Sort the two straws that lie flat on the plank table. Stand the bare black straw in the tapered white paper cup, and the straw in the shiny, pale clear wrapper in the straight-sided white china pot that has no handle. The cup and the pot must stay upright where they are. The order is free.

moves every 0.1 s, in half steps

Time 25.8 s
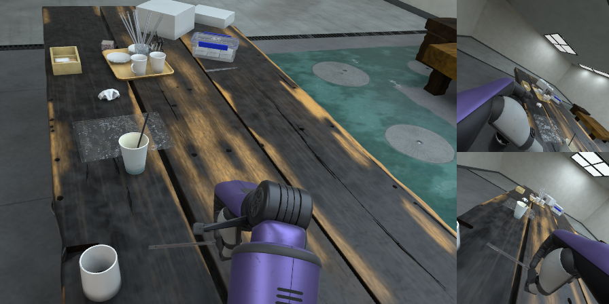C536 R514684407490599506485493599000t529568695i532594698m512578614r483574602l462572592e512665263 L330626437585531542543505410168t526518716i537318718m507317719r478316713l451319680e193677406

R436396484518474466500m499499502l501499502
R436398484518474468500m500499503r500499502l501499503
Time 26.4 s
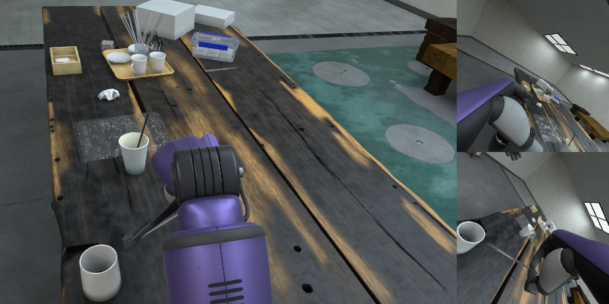C536 R495653404524592530453485587000t529568695i532594698m511576618r483572605l463570595e514657260 L330626437585531542542505410168t526518716i537318718m507317719r478316713l451319680e193677406

R424434482518472470500
R422444482518472470500
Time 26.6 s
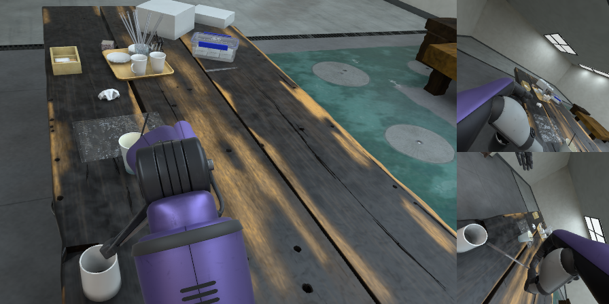C536 R487644403533586539443485581000t529568695i532594698m512576619r483572606l462570596e515655259 L330626437585531542542505410168t526518716i537318718m507317719r478316713l451319680e194677406

R420456482518472468500
R418464482518470468500
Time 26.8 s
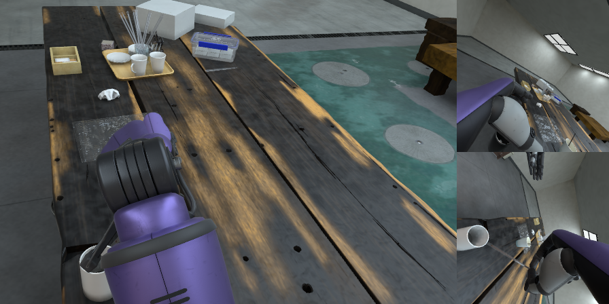C536 R477637402541576550431489572000t529568695i532594698m512576619r483572606l462570596e515654259 L330626437585531542543505410168t526518716i537318718m507317719r478316713l451319680e194677406

R414474483518470468500
R416482480518472470500
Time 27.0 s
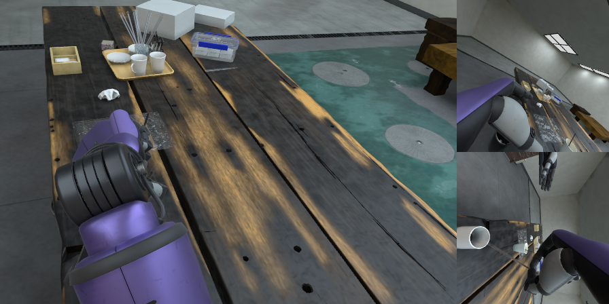C536 R471634401544569558425493566000t529568695i532594698m512576619r483572606l462570596e515654259 L330626437585531542543505410168t526518716i537318718m507317719r478316713l451319680e194677406

R428490484516476476500
R448494488510482482500
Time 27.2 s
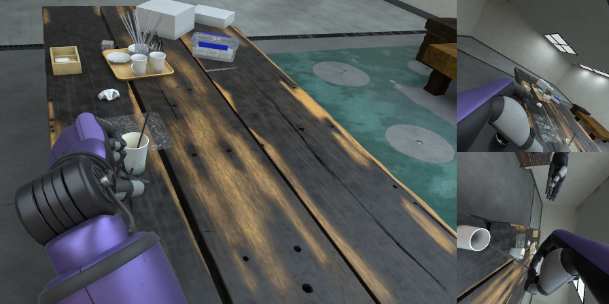C536 R462632400546559566419498558000t529568695i532594698m512576619r483572606l462570596e515655258 L330626437585531542543505410168t526518716i537318718m507317719r478316713l451319680e194677406

R474498494504488492500
hold
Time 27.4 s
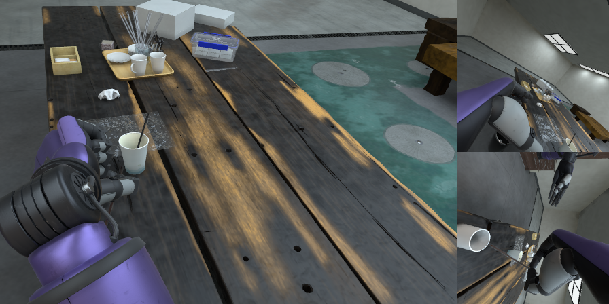C536 R457631399546553571415502553000t529568695i532594698m512576619r483572606l462570596e515656258 L330626437585531542543505410168t526518716i537318718m507317719r478316713l451319680e194677406

hold
hold
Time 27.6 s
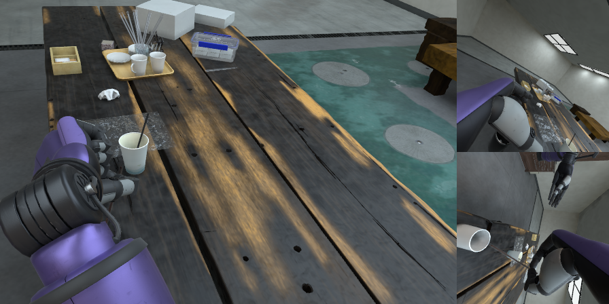C536 R457631399545554571415501553000t529568695i532594698m512576619r483572606l462570596e515656258 L330626437585531542543505410168t526518716i537318718m507317719r478316713l451319680e194677406

Rm500501500
R498498498m500501498r500500498l501501498
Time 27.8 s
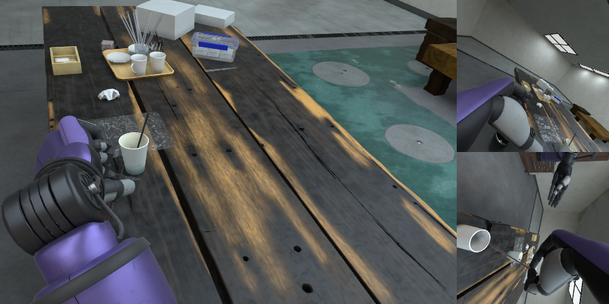C536 R457631399544554571415501552000t529568695i532594698m512576619r483572606l462570596e515656258 L330626437585531542543505410168t526518716i537318718m507317719r478316713l451319680e194677406

Rm500501496r500501496l501501497
R496498498
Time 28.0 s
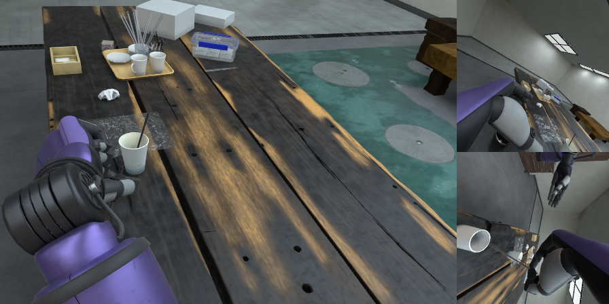C536 R457631399544554571415501552000t529568695i532594698m512577617r483573604l462571594e515656258 L330626437585531542543505410168t526518716i537318718m507317719r478316713l451319680e194677406

Rm500500497r500501497l500501498
hold
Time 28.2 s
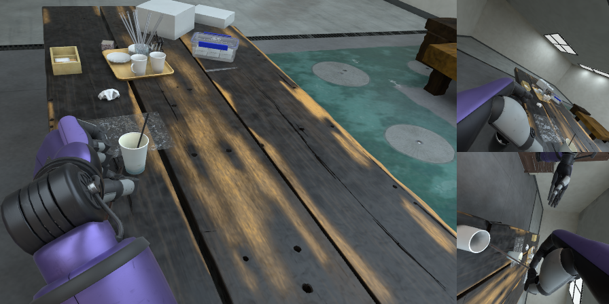C536 R457631399544554571415501552000t529568695i532594698m512577615r483574602l462572593e515656258 L330626437585531542543505410168t526518716i537318718m507317719r478316713l451319680e194677406

hold
R498516494
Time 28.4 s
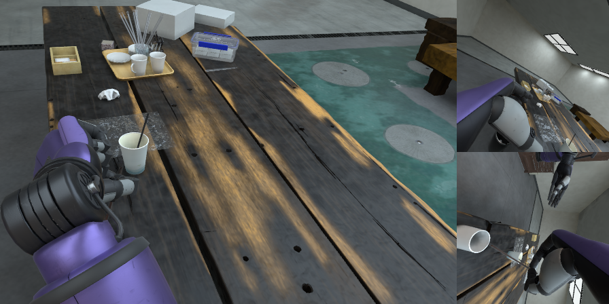C536 R457631399544554571415501552000t529568695i532594698m512577614r483574602l462572592e515656258 L330626437585531542543505410168t526518716i537318718m507317719r478316713l451319680e194677406

R496534490
R494552488502500500500
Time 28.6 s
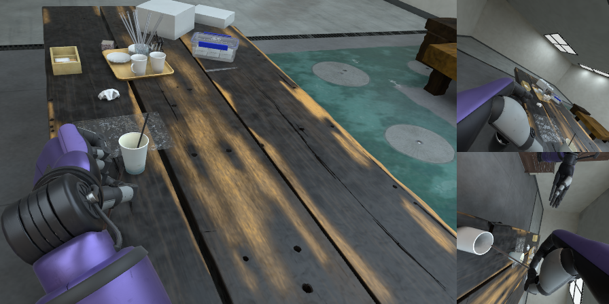C536 R456636398544554571415501553000t529568695i532594698m512577614r483574602l462572592e515658256 L330626437585531542542505410168t526518716i537318718m507317719r478316713l451319680e194677406

R492562486
R490568484502500498500m499500502r499500501l501499501
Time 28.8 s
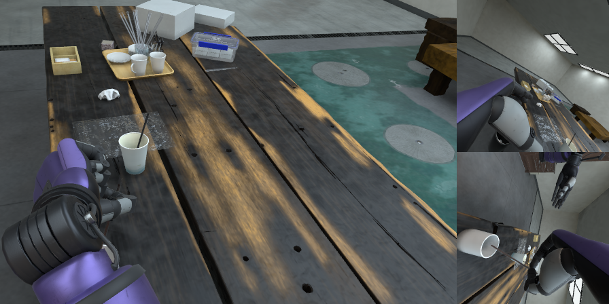C536 R456642398544554571415500553000t529568695i532594698m512577614r483574602l462572592e515661252 L330626437585531542542505410168t526518716i537318718m507317719r478316713l451319680e193677406

R492568482502500498500m499500503r500499502l501499502
R492566482m500500503r500499503l501499503
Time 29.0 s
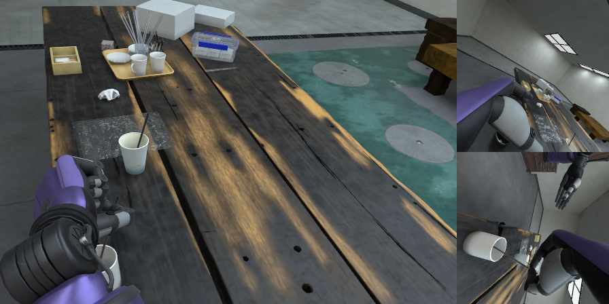C536 R455651396545553572415500553000t529568695i532594698m511577616r483573603l462571594e516665247 L330626437585531542542505410168t526518716i537318718m507317719r478316713l451319680e193677406

R492562484m500500503
R494548488m500500503r500500502l501499502
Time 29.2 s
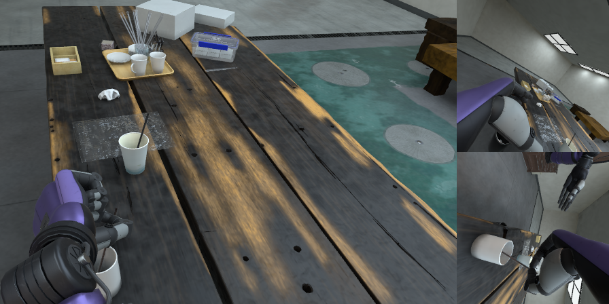C536 R454658394545553572415500553000t529568695i532594698m511577618r483573605l462571595e516668242 L330626437585531542542505410168t526518716i537318718m507317719r478316713l451319680e193677406

R496534490
R498514494
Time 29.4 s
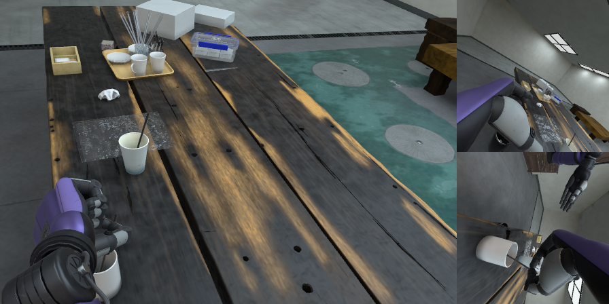C536 R454661393545553572415500553000t529568695i532594698m511577619r483573606l462570596e516669240 L330626437585531542542505410168t526518716i537318718m507317719r478316713l451319680e193677406

R498502496
hold
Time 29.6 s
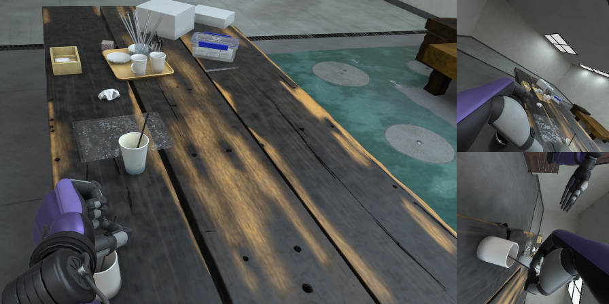C536 R454661393545553572415500553000t529568695i532594698m511577619r483573606l462570596e516669239 L330626437585531542543505410168t526518716i537318718m507317719r478316713l451319680e194677406

hold
R500498498500500500500m500500499r499500498l501501499
Rm500501497r499501497l500501498
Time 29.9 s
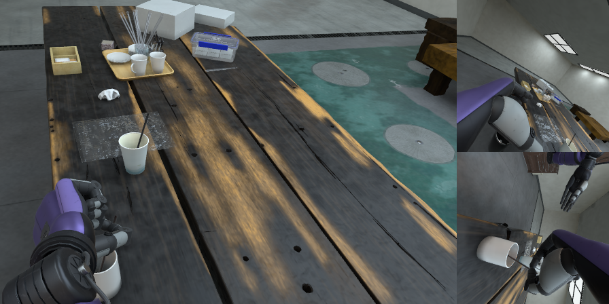C536 R454661393545553572415501553000t529568695i532594698m511577619r483573606l463570596e516669240 L330626437585531542543505410168t526518716i537318718m507317719r478316713l451319680e194677406

R498498498502500500500t500502499i500498499m500500499r500500499l500500499
Rt500501500i500501500m500500501r501500501l500499501
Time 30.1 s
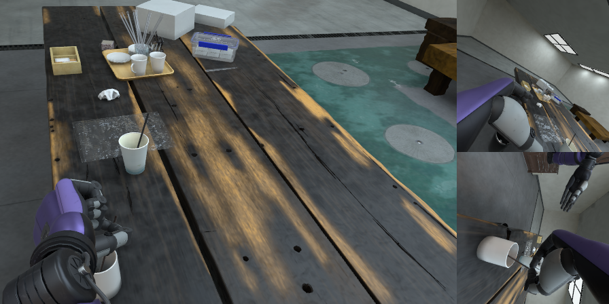C536 R454661394545553572415500553000t529568695i532594698m511577617r482573604l462571594e516669239 L330626437585531542543505410168t526518716i537318718m507317719r478316713l451319680e194677406

Rt500498500i500502500
Rt500497500i500503500r500500501
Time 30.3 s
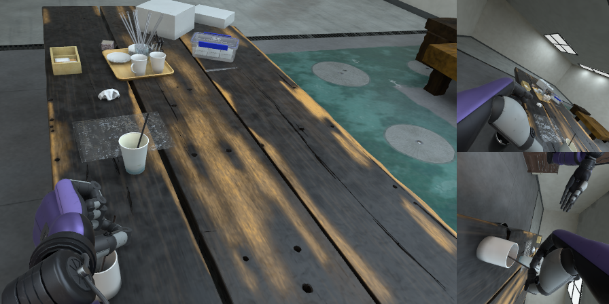C536 R454661394545552572415500553000t529568695i532595698m512577618r483573605l462570596e515669239 L330626437585531542543505410168t526518716i537318718m507317719r478316713l451319680e194677406

Rt500495500i499504500
Rt500489500i498512500m500500504r499499503l501500503
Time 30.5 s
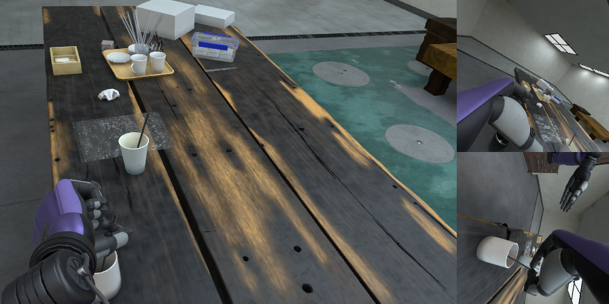C536 R454661394545552572415500553000t529565695i532597698m512577619r483573606l462570596e515669239 L330626437585531542543505410168t526518716i537318718m507317719r478316713l451319680e194677406

Rt500486500i498515500r500497505
Rt500489501i498513500m499500504r500498508l500500503
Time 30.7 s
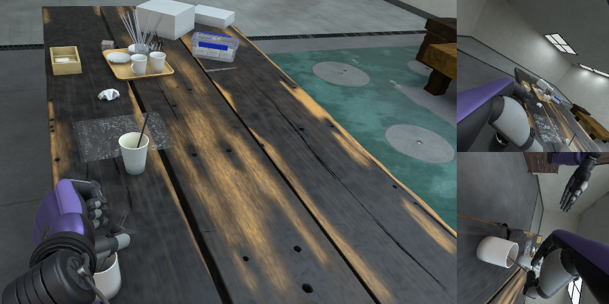C536 R454661394545552572415500553008t529557695i530606698m512577622r483571609l462570598e515669239 L330626437585531542543505410168t526518716i537318718m507317719r478316713l451319680e194677406

Rt500494500m499500504r500498505l500500503
Rm500500504r500500504l500500503
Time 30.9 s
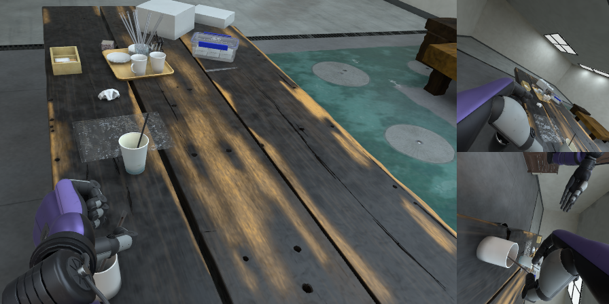C536 R454661394545552572415500553017t529551696i529613698m511577624r483570613l462570600e515669239 L330626437585531542543505410168t526518716i537318718m507317719r478316713l451319680e194677406

Rm500500504l501500503
Rm500500504
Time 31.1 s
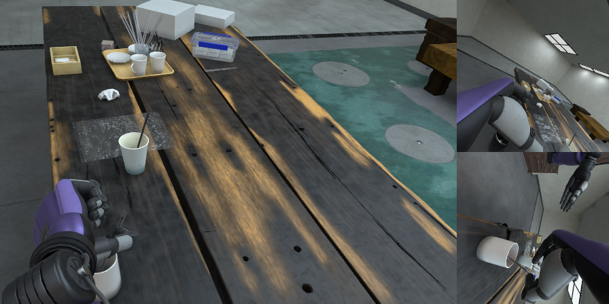C536 R454661394545552572415500553018t529551695i529613698m511576626r483570615l462569602e516669239 L330626437585531542543505410168t526518716i537318718m507317719r478316713l451319680e194677406

Rr500501501l501499502
Rm500500502
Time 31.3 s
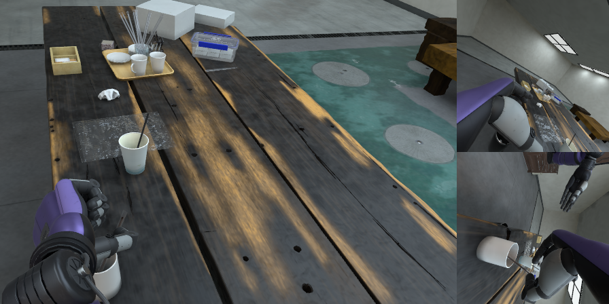C536 R454661394545552572415500553018t529551695i529614698m511576628r483570615l463569603e516669239 L330626437585531542543505410168t526518716i537318718m507317719r478316713l451319680e194677406

R496492490
R488482478m500500501l500500501
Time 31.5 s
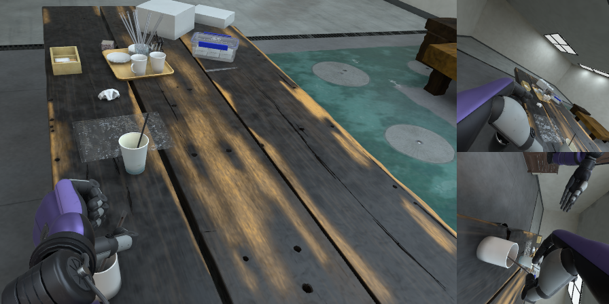C536 R453661393545552572415500553018t529551695i529614698m511576629r483570616l463569604e516669239 L330626437585531542543505410168t526518716i537318718m507317719r478316713l451319680e194677406

R478464464
R472446454
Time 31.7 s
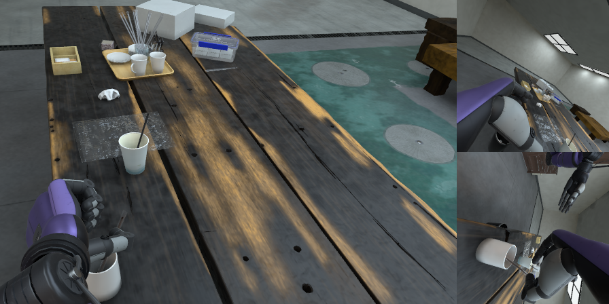C536 R451657390545552573415500552018t529551695i529614698m511576629r483571616l462569604e516668238 L330626437585531542543505410168t526518716i537318718m507317719r478316713l451319680e194677406

R472424454
R476402460
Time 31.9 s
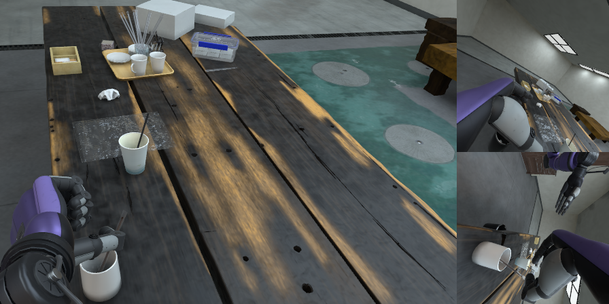C536 R448650385545551573415500552018t529551695i529614698m511576629r483571616l462569604e517664239 L330626437585531542543505410168t526518716i537318718m507317719r478316713l451319680e194677406

R480386468
R482378472
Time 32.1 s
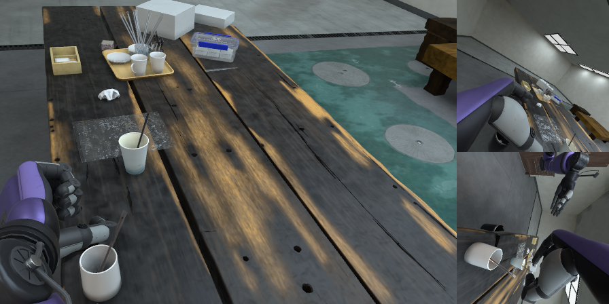C536 R447642382545551573415500552018t529551695i529614698m511576629r483571616l462569604e517659244 L330626437585531542543505410168t526518716i537318718m507317719r478316713l451319680e194677406

R486386476
R488406482
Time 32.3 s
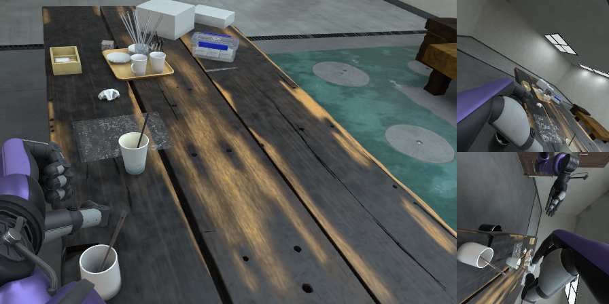C536 R445629379545552573415500552018t529551695i529614698m511576629r483571616l462569604e517652251 L330626437585531542543505410168t526518716i537318718m507317719r478316713l451319680e194677406

R492438488
R496470496
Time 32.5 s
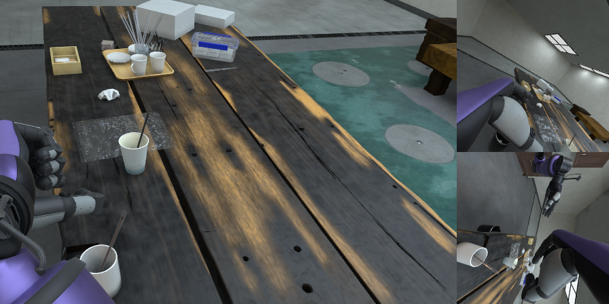C536 R444620377544553572415500552018t529551695i529614698m511576629r483571616l462569604e517648255 L330626437585531542543505410168t526518716i537318718m507317719r478316713l451319680e194677406

hold
R500498498
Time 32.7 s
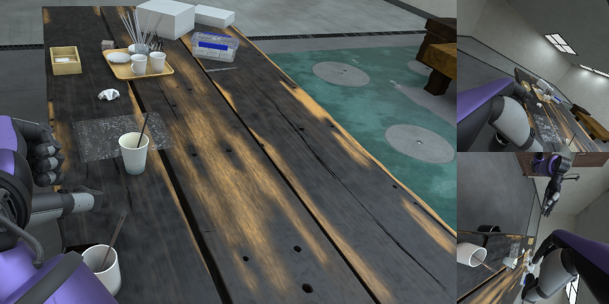C536 R443619377544553572415500552018t529551695i529614698m511576629r483571616l462569604e517647256 L330626437585531542543505410168t526518716i537318718m507317719r478316713l451319680e194677406

hold
hold
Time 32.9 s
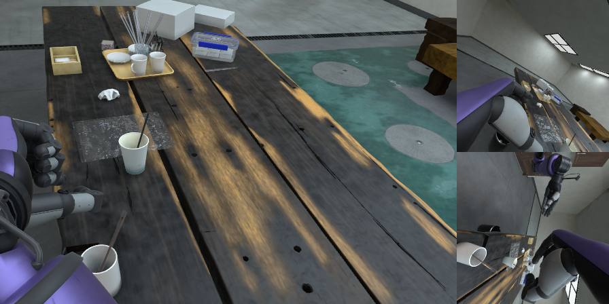C536 R444619377545553572415500553018t529551695i529614698m511576629r483571616l462569604e517647255 L330626437585531542543505410168t526518716i537318718m507317719r478316713l451319680e194677406

hold
R500496498
hold
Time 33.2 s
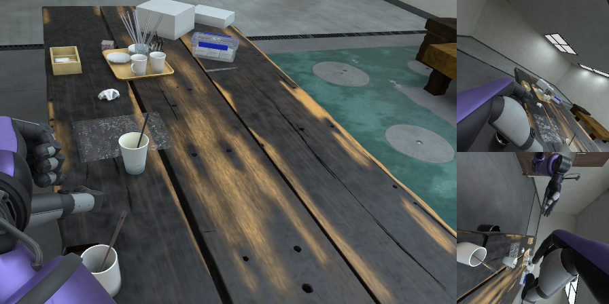C536 R444619377545552572415500553018t529551695i529614698m511576629r483571616l462569604e517647255 L330626437585531542543505410168t526518716i537318718m507317719r478316713l451319680e194677406

hold
hold
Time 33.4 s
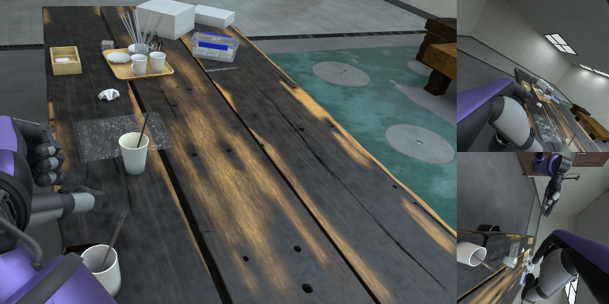C536 R444619377545552572415500553018t529551695i529614698m511576629r483571616l462569604e517647255 L330626437585531542543505410168t526518716i537318718m507317719r478316713l451319680e194677406

hold
hold
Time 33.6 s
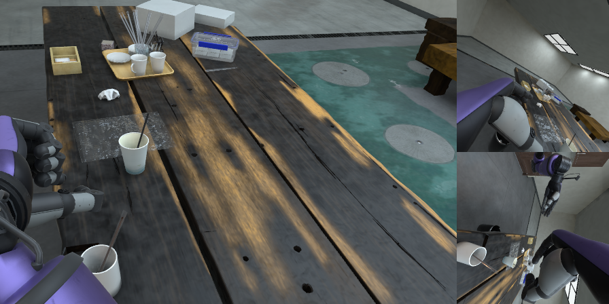C536 R444619377545552572415500553018t529551695i529614698m511576629r483571616l462569604e517647255 L330626437585531542543505410168t526518716i537318718m507317719r478316713l451319680e194677406

hold
hold
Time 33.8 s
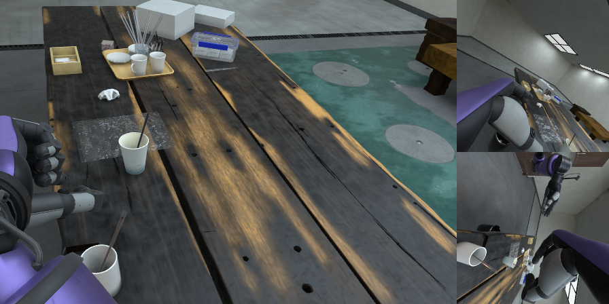C536 R444619377545552572415500553018t529551695i529614698m511576629r483571616l462569604e517647255 L330626437585531542543505410168t526518716i537318718m507317719r478316713l451319680e194677406

hold
hold
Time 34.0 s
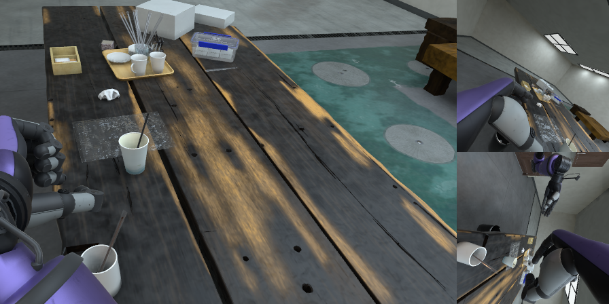C536 R444619377545552572415500553018t529551695i529614698m511576629r483571616l462569604e517647255 L330626437585531542543505410168t526518716i537318718m507317719r478316713l451319680e194677406

done
